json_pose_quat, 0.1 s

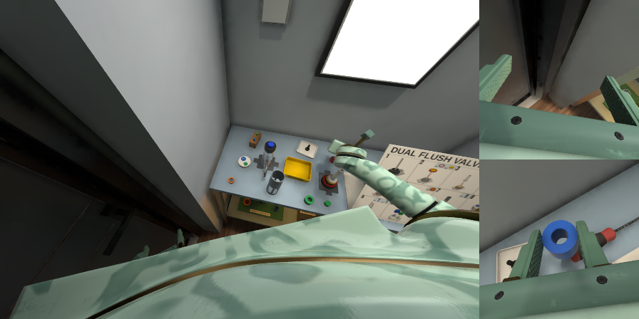R 404 -531 131, 57 -59 -57, -72 -69 -1, 41. L 211 241 24, 76 20 -61, 25 -97 -1, 110. Base. Camera 92 -15 671, 53 -11 -84, -21 -98 0
{"right": {"position": [0.404, -0.531, 0.131], "rotation": [0.178, 0.815, -0.348, 0.428], "gripper": 0.041}, "left": {"position": [0.211, 0.241, 0.024], "rotation": [0.058, -0.891, -0.114, -0.436], "gripper": 0.110}, "base": [0.000, 0.000, 0.000]}

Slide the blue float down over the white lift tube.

{"right": {"position": [0.355, -0.516, 0.152], "rotation": [0.170, 0.821, -0.334, 0.431], "gripper": 0.035}, "left": {"position": [0.211, 0.242, 0.024]}, "base": [0.000, 0.000, 0.001]}
